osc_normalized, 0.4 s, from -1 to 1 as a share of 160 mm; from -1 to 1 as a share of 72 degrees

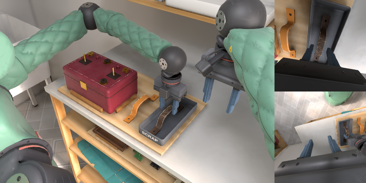R 503 -381 312, 0 0 -100, -16 99 0, 50. L 595 -151 80, 0 0 -100, 15 -99 0, 44. Camera 61 -595 708, 51 59 -63, 75 -66 -1

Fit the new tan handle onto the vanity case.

[0.000, 0.000, 0.000, 0.000, 0.000, 0.000, 0.08, -0.054, 0.203, 0.089, 0.000, 0.000, 0.000, 0.20]
